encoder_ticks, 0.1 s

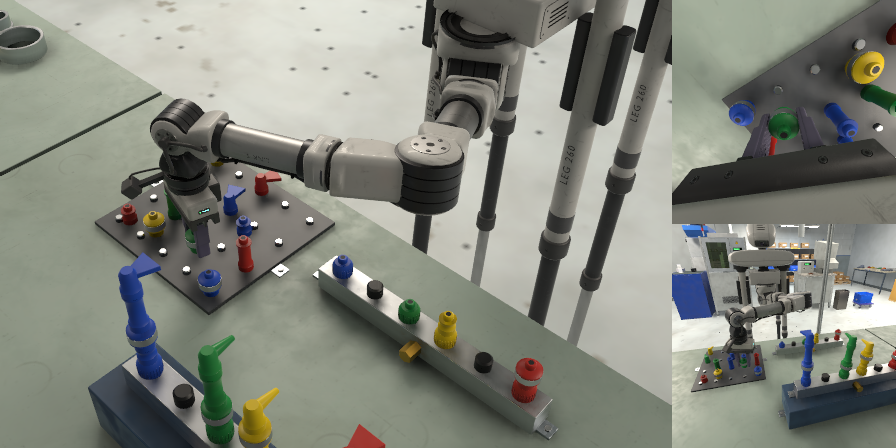R joints -31 100 89 100 80 89 127, 721 -173 55, 0 1 -100, -28 -96 -1, 35. Torso joints 593. Base. Camera 1262 645 966, -54 -51 -67, -69 73 0
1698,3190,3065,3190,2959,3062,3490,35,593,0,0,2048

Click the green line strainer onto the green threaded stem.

1644,3218,3024,3222,2923,3088,3494,25,593,0,0,2048
